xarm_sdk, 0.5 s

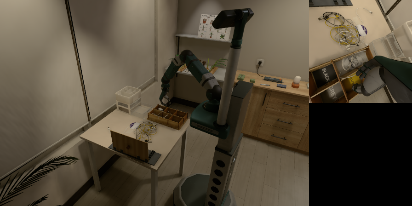R 534 -182 170, -48 -30 -82, 74 36 -57, 23, tips 15 28 125, 24 66 125, 7 66 125. Base. Camera -329 1239 1151, 50 -70 -51, -82 -58 0
arm.set_servo_cartesian([533.6, -182.0, 170.1, -145.4, 2.6, 118.0])
arm.set_gripper_position(206)
arm.move_thumb(14.6, 27.9, 124.6)
arm.move_index(23.8, 66.2, 125.1)
arm.move_middle(6.7, 66.1, 125.2)
base.move(0.0, 0.0, 0.0)

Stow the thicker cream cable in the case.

arm.set_servo_cartesian([535.9, -164.4, 138.2, -143.1, 1.2, 167.1])
arm.move_thumb(14.7, 27.8, 124.5)
arm.move_middle(6.6, 66.2, 125.2)
base.move(0.1, 0.0, 0.0)
